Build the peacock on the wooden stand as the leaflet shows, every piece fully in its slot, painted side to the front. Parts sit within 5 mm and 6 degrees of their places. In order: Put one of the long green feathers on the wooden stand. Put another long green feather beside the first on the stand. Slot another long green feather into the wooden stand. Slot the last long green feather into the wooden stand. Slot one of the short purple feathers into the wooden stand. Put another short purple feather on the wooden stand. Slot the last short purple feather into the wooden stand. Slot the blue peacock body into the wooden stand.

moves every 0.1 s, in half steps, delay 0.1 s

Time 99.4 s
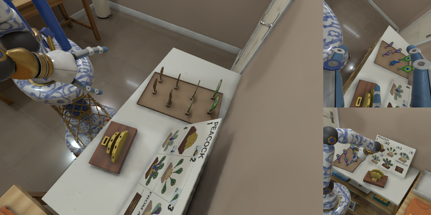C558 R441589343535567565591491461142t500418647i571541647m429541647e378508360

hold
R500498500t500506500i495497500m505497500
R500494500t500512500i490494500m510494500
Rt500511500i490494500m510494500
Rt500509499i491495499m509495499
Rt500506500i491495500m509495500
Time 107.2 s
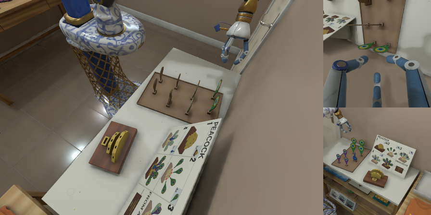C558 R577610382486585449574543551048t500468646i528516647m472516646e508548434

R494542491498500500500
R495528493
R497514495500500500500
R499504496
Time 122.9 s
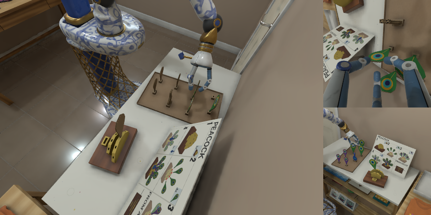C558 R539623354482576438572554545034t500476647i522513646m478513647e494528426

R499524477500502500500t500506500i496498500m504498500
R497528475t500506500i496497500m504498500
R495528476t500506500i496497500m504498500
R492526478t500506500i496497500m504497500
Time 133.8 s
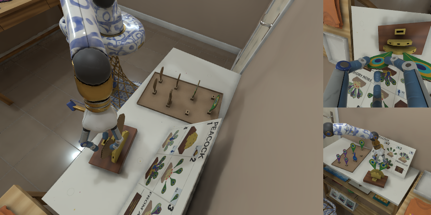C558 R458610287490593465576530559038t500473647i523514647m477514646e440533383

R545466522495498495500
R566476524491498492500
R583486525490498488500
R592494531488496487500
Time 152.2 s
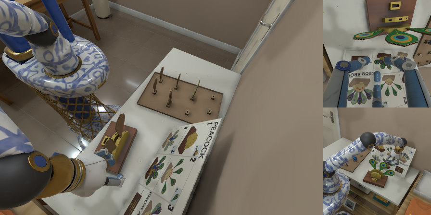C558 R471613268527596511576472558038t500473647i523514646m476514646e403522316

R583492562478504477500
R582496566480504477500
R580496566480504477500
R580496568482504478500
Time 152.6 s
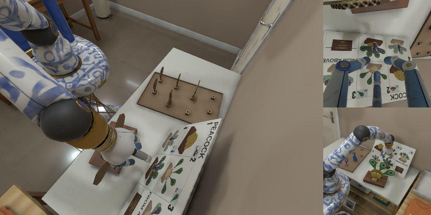C558 R489612281543590495573469561038t500473647i523514646m476514646e406514325

R577498569486502481500
R575500573493500484500
R570504578506498489500
R561508580517494495500
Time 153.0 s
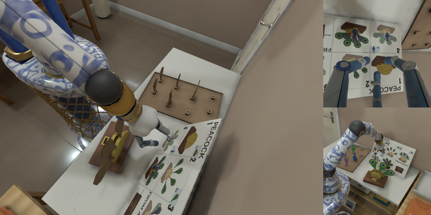C558 R504612295552585490570464562038t500473647i523514646m476514646e411512330

R556510583526492501500
R553510587531492507500
R551512588533490509500
R553512589532488511500
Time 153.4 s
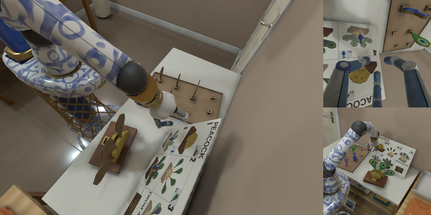C558 R517615317549586513568453557038t500473647i523514646m476514646e421517328

R551512586532490511500
R551514588532490511500
R551512588532490511500
R551514586531490510500
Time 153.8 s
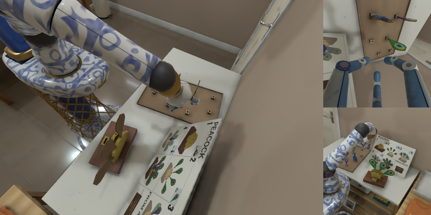C558 R528617337539584538568446550038t500473647i523514646m476514646e433527325

R550516584531492510500
R545518577527494510500
R538520563519494506500
R525516544514496503500
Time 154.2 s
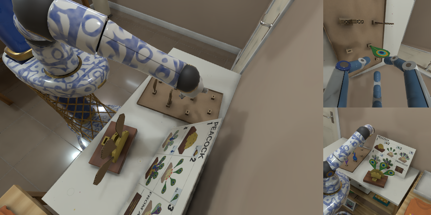C558 R538621354530578555570443543038t500473647i523514646m476514646e445540326

R513512525
R506508511
hold
hold
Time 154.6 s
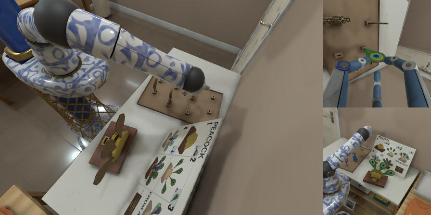C558 R540623358529576558570442542038t500473647i523514646m476514646e448542327

hold
hold
R507506506t500503500i498499500m502499500
R514514513t500505500i496498500m504498500
R515522517t500505500m504498500
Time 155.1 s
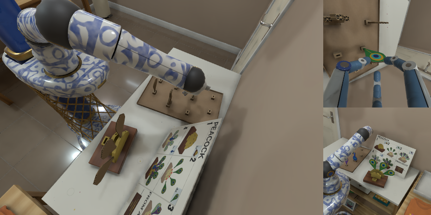C558 R541624359529576558570442542034t500476647i522513646m478513646e449544327

R512526519t500505500i496498500m504498500
R508528522t500505500i496498500m504498500
R506528522t500505500i496498500m504498500
R505522517t500505500i496497500m504497500
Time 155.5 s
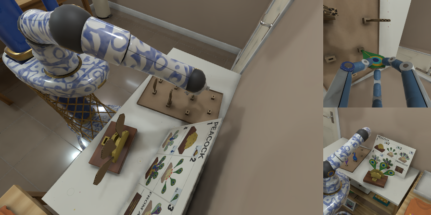C558 R543630363529576558570442542024t500481647i518511646m482511646e452547328

R501514513t500505500i496497500m504497500
R501506506t500505500i496497500m504497500
Rt500505500i496498500m504498500
Rt500505500i496498500m504498500
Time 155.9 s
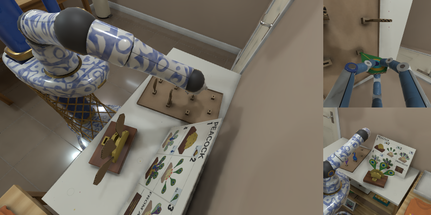C558 R544632366529576558570442542013t500488647i513508646m486508647e453548329

Rt500505500i496498500m504498500
Rt500505500i496497500m505497500
Rt500500499i496497500m500500499
Rt500499499i495497500
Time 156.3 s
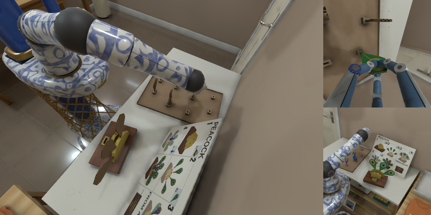C558 R544632366529576557570442542005t500492647i509505647m489507648e453548329

Ri494497500
Rt500514493i485492489m517490490
R500496500t500526484i472485474m531482476
R500492500t500533475i465480460m539478462
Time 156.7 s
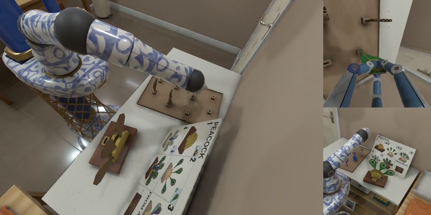C558 R544632365529576557570442542000t500494646i505503646m490506646e453548329

R500486500t500531476i465480462m538478463
R500482500
R500478500m537478464
R500476500
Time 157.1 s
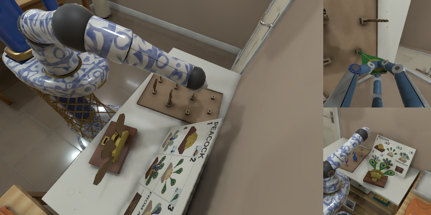C558 R544629366529576557570442542000t500495645i505503646m491506645e453547330

R500474500
R500476500
R500480500
R500484500
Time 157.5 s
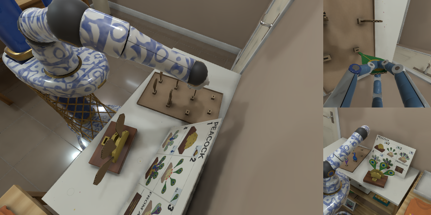C558 R544624366529577557570442542000t500495645i505503646m491506645e452544330

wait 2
R500500500
hold
R498498500
R495498497496500499500
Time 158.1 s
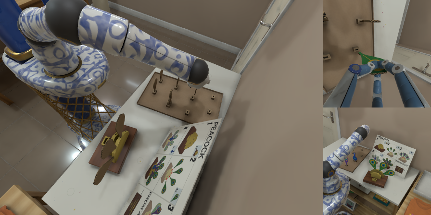C558 R544622366529576557570442542000t500495645i505503646m491506645e451543331

R487496495492502498500
R475492493484502497500
R464490488477504495500
R454488484471504494500
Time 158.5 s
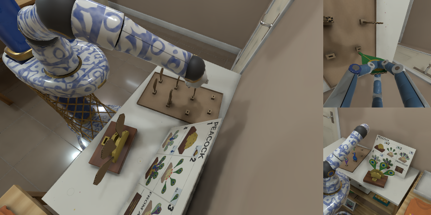C558 R541622364531580552569444545000t500495645i505503646m491506645e448537331

R448488483468504495500
R447488481466506495500
R448488483467506493500
R448486483466504495500
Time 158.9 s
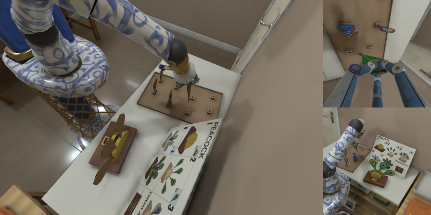C558 R529620359538588528569453555000t500495645i505503646m491506645e437518341

R449488481466504495500
R445490478466504497500
R441492478469504504500
R438496475473502513500
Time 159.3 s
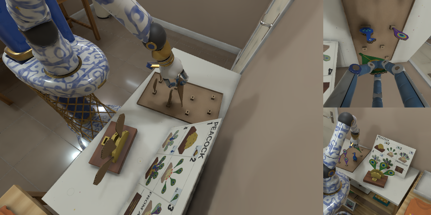C558 R517618354542591505569465563000t500495645i505503646m492506645e429506356

R432502474477502520500
R426508472482502527500
R422512471485502532500
R420512471485502534500
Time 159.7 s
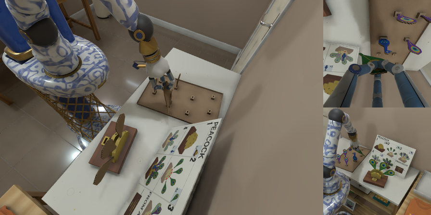C558 R501618347528595490573485566000t500495645i505503646m492506645e426503363

R422512471484500536500
R422514471484500536500
R427514470485502532500
R436516472488502528500
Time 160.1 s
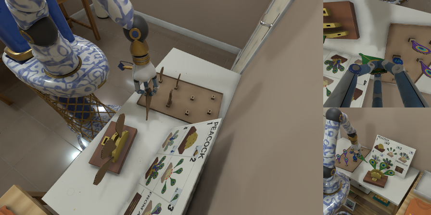C558 R483621341505598479574510566000t500495645i505503646m492506645e425502366

R450516477489500522500
R471512484493500515500
R486508489
R495506495
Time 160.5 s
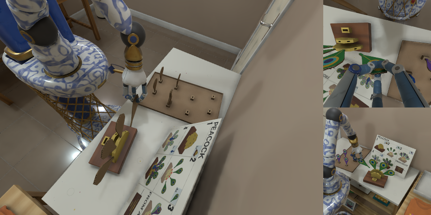C558 R474624336492596473572524565000t500495645i505503646m492506645e427503365

R498502498500500502500
R500500500
hold
hold
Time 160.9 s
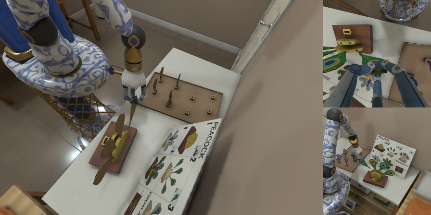C558 R473625335491596473572525565000t500495645i505503646m492506645e428503365

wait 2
R496502497500504500500
R491504492498506500500
R490506490498506500500
R491506492498506500500
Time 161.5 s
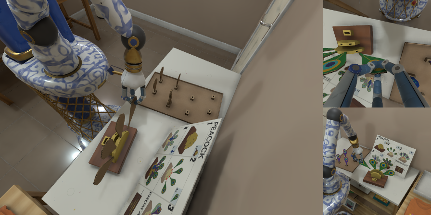C558 R472625335491596473573525563000t500495645i505503646m492506645e428503365

R495502495
R498500498
hold
hold
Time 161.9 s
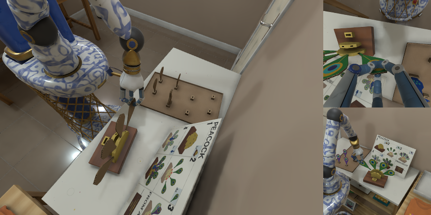C558 R471626333490596472575525561000t500495645i505503646m492506645e428504365

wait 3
R499502496
R497504493
R496506491
R496506491
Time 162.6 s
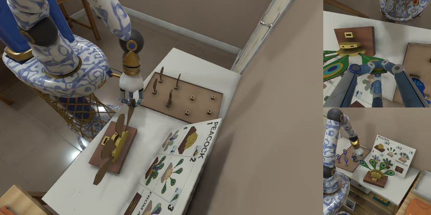C558 R471627332490596472575525561000t500495645i505503646m492506645e429504365

hold
R498502498
hold
hold
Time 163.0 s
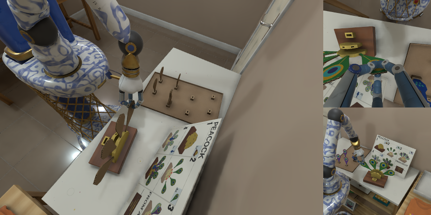C558 R470628331490596472575525561000t500495645i505503646m492506645e429504364

hold
R499502496
R498506489
R497508487
R495508487
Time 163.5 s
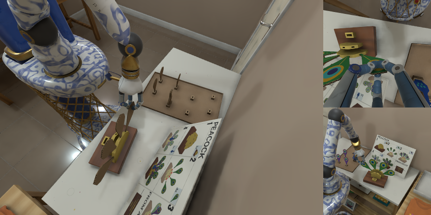C558 R470629330490596472575525561000t500495645i505503646m492506645e430505363

R496506489
R498504491
R497504493
R497504495
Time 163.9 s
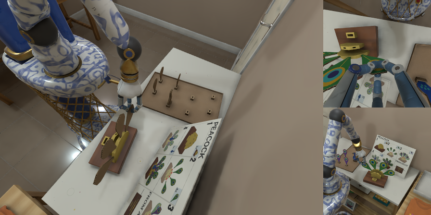C558 R469630328490596472575525561000t500495645i505503646m492506645e430505362

R498502498
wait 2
Rt500516490i480488484m521487485
Rt500499500i499500500m501500500
Ri501500500m499500500
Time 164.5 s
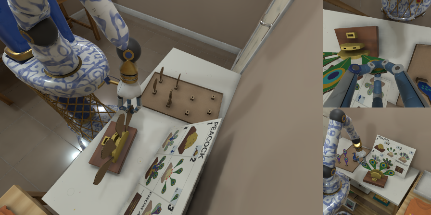C558 R469630327490596472575525561000t500494645i506503646m491507646e431505362

Rt500499500i501501500m499500500
Rt500499499i501501499m499500499
Rt500498499i501501499m499500499
Rt500491500i508505500m492503500
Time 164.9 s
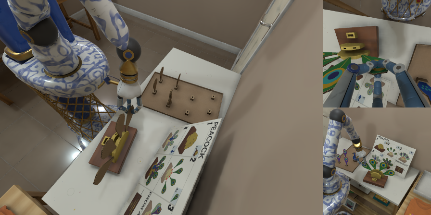C558 R469630327490596472575525561005t500492645i508504646m489508646e431505362

Rt500485501i514509500m485507500
Rt500484502i515509501m486507501
Rt500490501i510506501m493504501
Rm499500500
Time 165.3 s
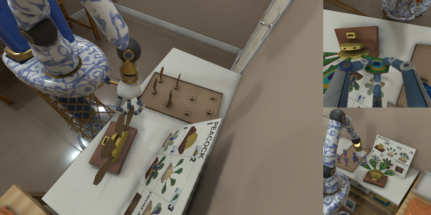C558 R469630327490596472575525561035t500476647i521512646m476514646e431505362

Ri501501500m501499500
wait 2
R500496500
R502490502
R503480507
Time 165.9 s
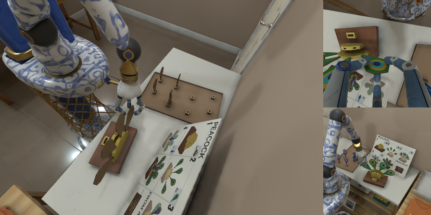C558 R469630327490596472575525561038t500473647i523514647m476514646e430505362

R504468511
R512462519503500496500
R522464529504500491500
R537472540507500485500
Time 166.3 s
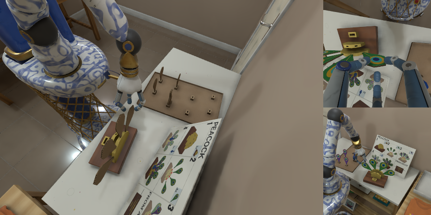C558 R471623331492596473576523561038t500473647i523514647m476514646e425502365

R550484553510498480500
R559494559514498474500
R564498565514498470500
R566500565515498468500
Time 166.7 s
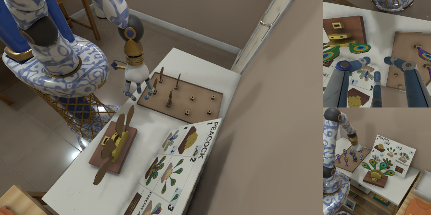C558 R481620341506598479577509563038t500473647i523514647m476514646e423501366

R568502565517498469500
R568502565517498475500
R568502565520498484500
R568502567524498495500
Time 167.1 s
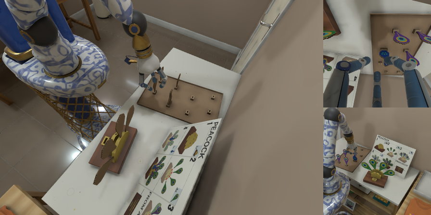C558 R498620358527596492576483563038t500473647i523514647m476514646e426502366

R568504567525498505500
R568506567528498512500
R566506567528498514500
R555508559524498513500
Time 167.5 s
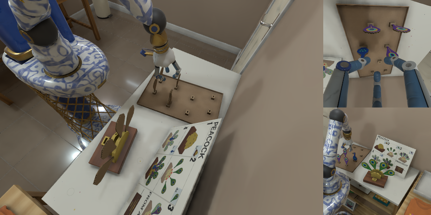C558 R511621371523597508576477561038t500473647i523514647m476514646e435508362

R541512547516498510500
R528514532511498504500
R515514517
R505508507
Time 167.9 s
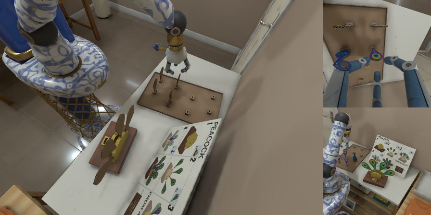C558 R521623382515597521577475558038t500473647i523514647m476514646e445516360

hold
R500500500
hold
hold
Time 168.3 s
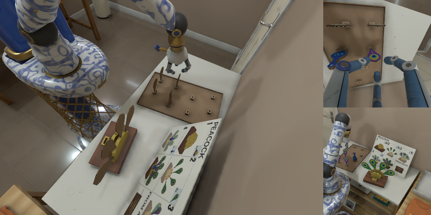C558 R521624383516596522577474558038t500473647i523514647m476514646e446517360

hold
R504510499t500505500i496497500m504498500
R508522500500500502500
R510530502t500505500i496497500m504498500
R509534506t500505500i496498500m504498500
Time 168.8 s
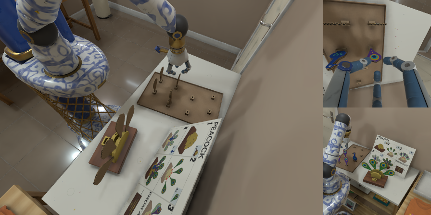C558 R522627383515597522577475558032t500477647i521512647m479513646e448519359

R505536507t500505500i496498500m504498500
R502534509t500505500i496498500m504498500
R500528508t500505500i496498500m504497500
R499520506t500505500i496497500m504497500
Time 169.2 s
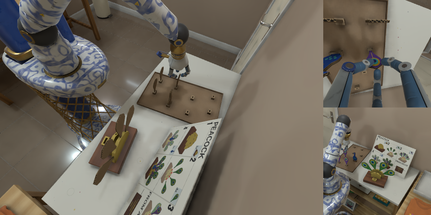C558 R524635385515597522577475559020t500484647i516509647m483510646e453524360

R500510502t500505500i496497500m504497500
Rt500505500i495497500m504498500
Rt500505500i495498500m504498500
Rt500505500i495498500m504498500
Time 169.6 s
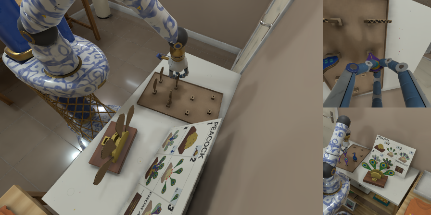C558 R524637386515597522577475558010t500489647i512506647m487507647e454525360

Rt500505500i495497500m500499500
Rt500500499i495497499
Rt500507496i491495495m510494495
Rt500520487i477487481m525485482
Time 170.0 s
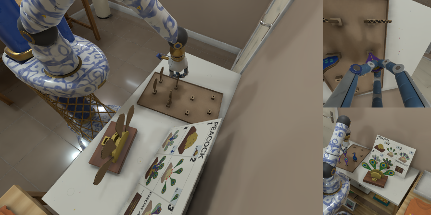C558 R524637386515597522577475558004t500492647i507504647m488507647e454525360

Rt500530478i466481466m536479467
R500496500t500532475i464480461m538478462
R500490500i465480462m537478463
R500486500t500530476
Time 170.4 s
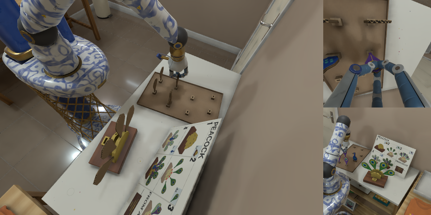C558 R524637386515597522577475558000t500495645i505503646m491506646e453524360

R500482500
R500478500
R500476500
R500476500
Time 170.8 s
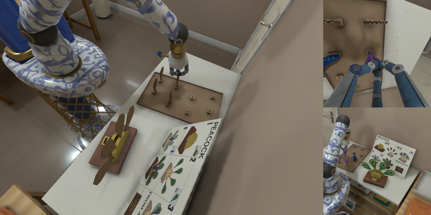C558 R524632386515597521577475558000t500495645i505503646m491506646e451522360

R500476500
R500480500
R500484500
hold
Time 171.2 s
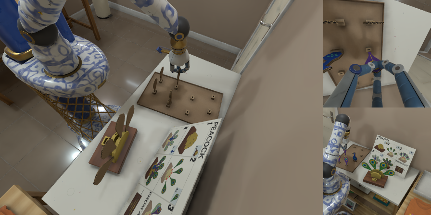C558 R524628386515597521577475558000t500495645i505503646m491506646e450520361

hold
hold
R495490495498500498500
R486480489497500495500
